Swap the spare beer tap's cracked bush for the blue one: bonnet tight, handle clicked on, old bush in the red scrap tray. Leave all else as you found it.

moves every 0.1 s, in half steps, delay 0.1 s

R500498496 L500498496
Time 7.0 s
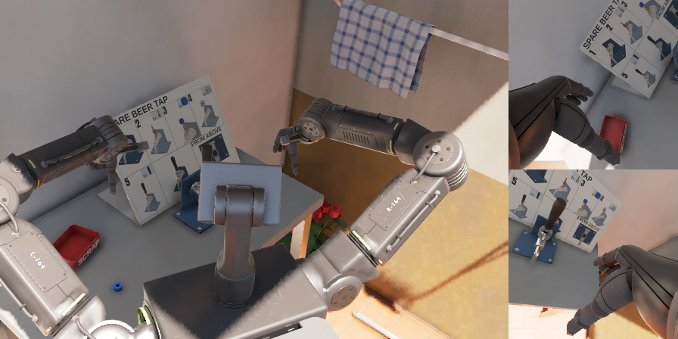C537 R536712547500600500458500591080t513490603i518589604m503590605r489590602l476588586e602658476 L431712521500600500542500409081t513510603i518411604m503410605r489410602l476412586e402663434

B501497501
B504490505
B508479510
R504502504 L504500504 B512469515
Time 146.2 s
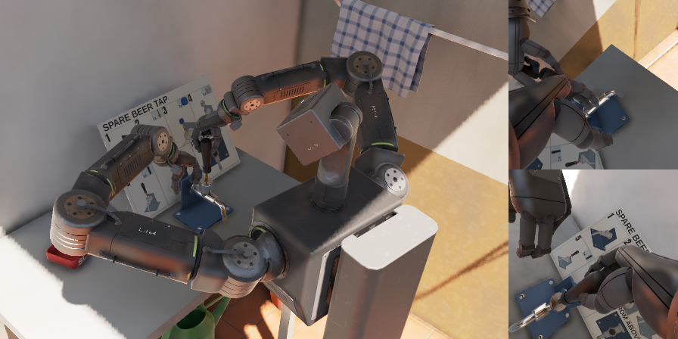C537 R486722568500600500403500524019t513523604i521556606m504555605r491536547l481535543e582669581 L474730539500600500435500424048t513491605i520431606m505431605r492466555l483468550e433686453

hold
hold
R504498498 L503498501
hold
hold
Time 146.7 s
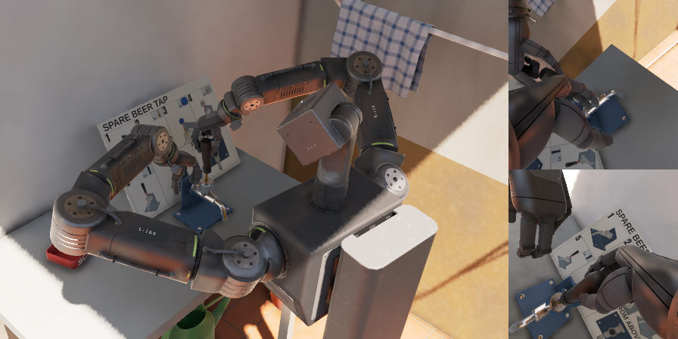C537 R486722569500600500403500524019t513523604i521556606m504555605r491536547l481535543e582669581 L474730539500600500435500424048t513491605i520431606m505431605r492466555l483468550e434685453

hold
L504500498
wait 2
R503500501
R501502502
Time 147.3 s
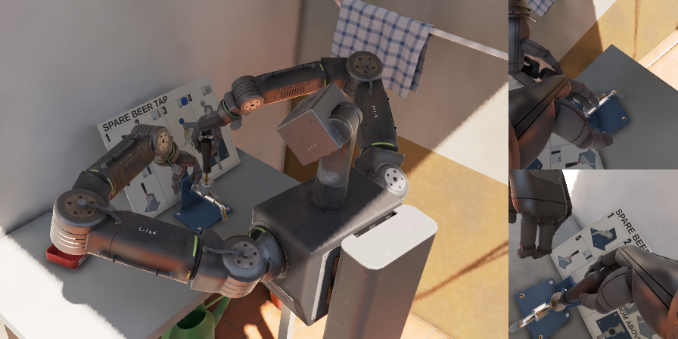C537 R486722569500600500403500524019t513523604i521556606m504555605r491536547l481535543e582669581 L475730539500600500435500424048t513491605i520431606m505431605r492466555l483468550e434685453

R501506502
R500508500
R502508499
R502510499
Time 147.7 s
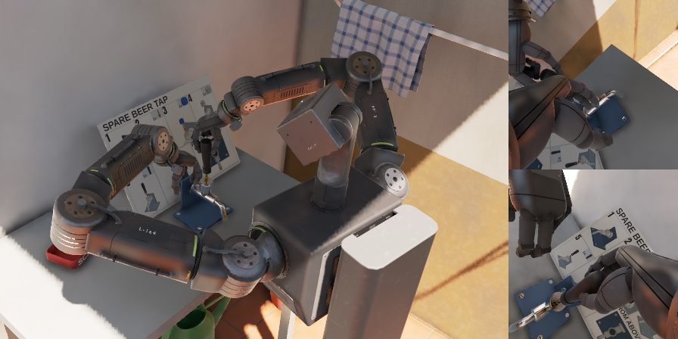C537 R486723569500600500403500524019t513523604i521556606m504555605r491536547l481535543e582669581 L475730539500600500435500424048t513491605i520431606m505431605r492466555l483468550e434685453

R502510499
R502512499
R502512499
R504512498
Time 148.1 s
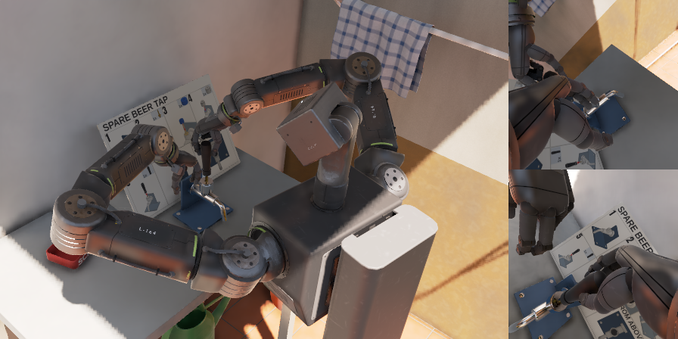C537 R486725569500600500403500524019t513523604i521556606m504555605r491536547l481535543e582670582 L475730539500600500435500424048t513491605i520431606m505431605r492466555l483468550e434685453

R504510498
hold
hold
hold
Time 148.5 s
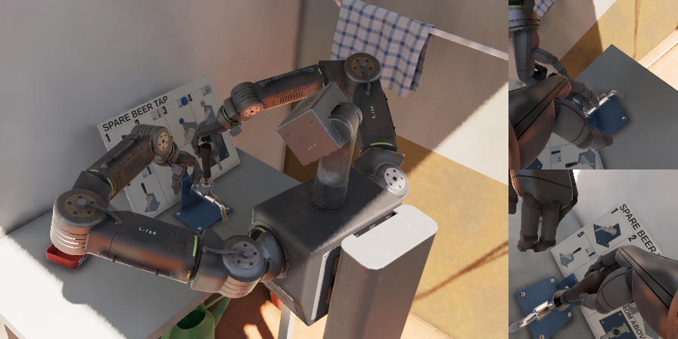C537 R486726569500600500403500524019t513523604i521556606m504555605r491536547l481535543e582671582 L475730539500600500435500424048t513491605i520431606m505431605r492466555l483468550e434685453

Rt502523492i498487496m500490496
R502502499t502525490i498486495m500488495
R502506499t502526490i498485495
R502512499
R502516499
